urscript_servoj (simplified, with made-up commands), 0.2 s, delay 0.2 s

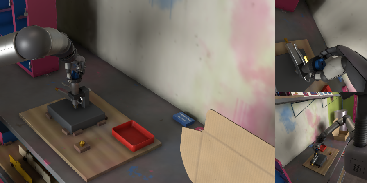R joints 135 52 35 120 74 35 -129, 490 -136 190, 0 0 -100, 93 37 0, 40, tips 13 13 104, 20 65 105, 5 66 105, -9 36 47. Torso joints 824. Base. Camera -291 -1358 1003, 57 64 -51, 76 -64 4
servoj([2.3553, 0.9154, 0.6034, 2.0957, 1.2963, 0.6044, -2.2571])
rq_move(129)
set_thumb([0.013, 0.013, 0.104])
set_index([0.020, 0.065, 0.105])
set_middle([0.005, 0.066, 0.105])
set_ring([-0.009, 0.036, 0.047])
set_torso([0.824])
set_base([0.000, 0.000, 0.0000])

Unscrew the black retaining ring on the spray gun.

servoj([2.3560, 0.9163, 0.6011, 2.0904, 1.3104, 0.5976, -2.2787])
rq_move(84)
set_thumb([0.012, 0.004, 0.104])
set_index([0.020, 0.073, 0.105])
set_middle([0.005, 0.073, 0.105])
set_ring([-0.009, 0.035, 0.051])
set_base([0.000, 0.000, -0.0004])
